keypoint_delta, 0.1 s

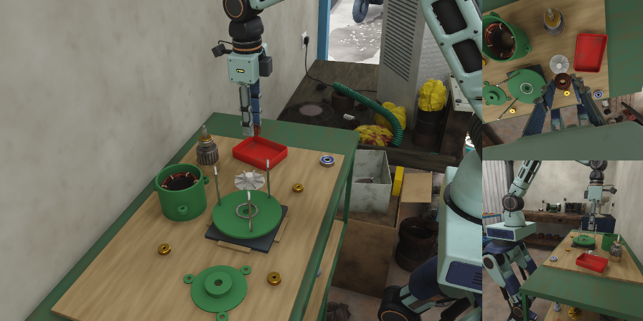R -9 496 870, 0 100 0, 36 0 93, 39. Base. Camera 683, -4 57 82, 100 7 0

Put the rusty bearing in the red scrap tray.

R507532541498500512500500487 B500500500
